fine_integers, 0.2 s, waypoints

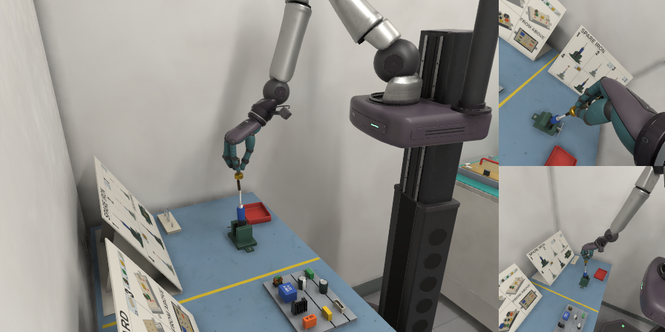R 490 -51 255, 8 1 -100, 97 24 8, 1, tips 15 39 124, 21 53 125, 4 57 125, -12 49 122, -28 52 110. Base. Camera 660 913 660, -19 -90 -38, -98 21 -3
48982,-5132,25465,18999,24324,901,126,1451,3873,12407,2082,5319,12528,371,5680,12530,-1243,4941,12155,-2784,5152,10964,0,0,0

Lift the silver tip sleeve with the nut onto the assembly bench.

49314,-5320,25102,19614,25045,795,0,1419,4642,12146,2046,5074,12444,433,5130,12317,-1243,4934,12155,-2777,5148,10964,12,-3,3
